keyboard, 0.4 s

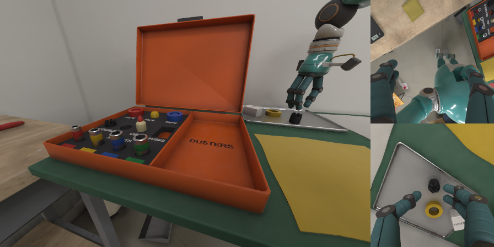R 389 99 406, 1 100 0, -94 1 -33, 42, tips 0 -30 145, 12 29 147, -12 29 147. L -295 -281 -119, 0 100 0, 73 0 68, 126, tips 0 75 145, 12 -74 147, -12 -74 147. Base. Head -43 23. Camera 1072, 0 39 92, 100 0 0

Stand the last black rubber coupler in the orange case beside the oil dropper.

R> f3
